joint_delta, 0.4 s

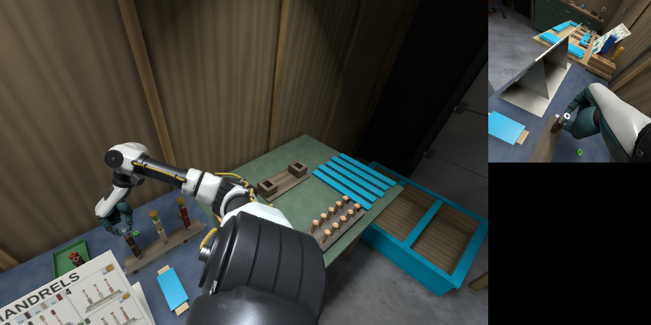R joints 17 49 93 86 -90 -37, 427 -377 995, -20 17 -97, 65 76 0, 1, tips 15 34 124, 16 57 126, 6 44 68, -10 41 61, -22 40 55. Torso joints 446. Base. Head -79 40. Camera 9 -89 1559, 15 -75 -64, -98 -20 0

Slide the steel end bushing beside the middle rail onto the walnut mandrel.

R504494499493497501499t502504500i500494499m500500500r500500500l500500500 B500500500 E501500
